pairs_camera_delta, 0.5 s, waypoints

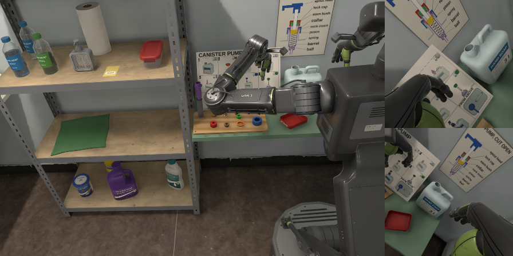R 577 -237 1226, 8 76 65, -3 -65 76, 96, tips 15 -12 123, 21 106 124, 4 106 125, -13 107 122, -28 104 102. L 335 -252 1458, 9 75 65, -38 63 -68, 54, tips 15 -13 124, 23 -82 125, 6 -82 125, -10 -40 66, -22 -39 60. Base. Camera 1742, -9 -76 -65

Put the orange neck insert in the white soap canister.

R: position x=+0 y=+0 z=+0 rotation rx=+0.1 ry=+0.0 rz=+0.0 thumb thumb_x=+0 thumb_y=+0 thumb_z=+0 | L: position x=-101 y=+174 z=+39 rotation rx=+1.3 ry=+16.1 rz=+14.2 grip=+3 thumb thumb_x=+0 thumb_y=+2 thumb_z=+0 index index_x=+0 index_y=-1 index_z=+0 middle middle_x=+0 middle_y=-1 middle_z=+0 ring ring_x=+0 ring_y=+0 ring_z=+0 little little_x=+0 little_y=+0 little_z=-1 | base forward=+0 left=+0 turn_left=+0.0
